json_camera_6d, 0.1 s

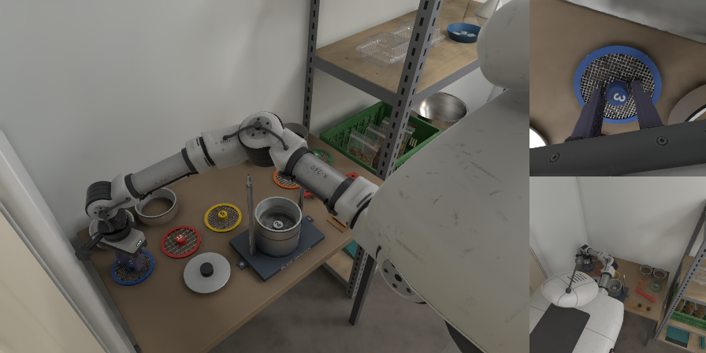R -335 216 932, 2 74 67, -92 -25 30, 34. Base. Camera 809, -2 -73 -68
{"arm": {"position": [-0.335, 0.216, 0.932], "rotation": [-0.389, 0.626, -0.675, -0.921, -0.248, 0.301], "gripper": 0.034}, "base": [0.000, 0.000, 0.000]}

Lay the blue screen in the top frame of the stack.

{"arm": {"position": [-0.335, 0.215, 0.932], "rotation": [-0.390, 0.625, -0.676, -0.921, -0.249, 0.301], "gripper": 0.000}, "base": [0.000, 0.000, 0.000]}
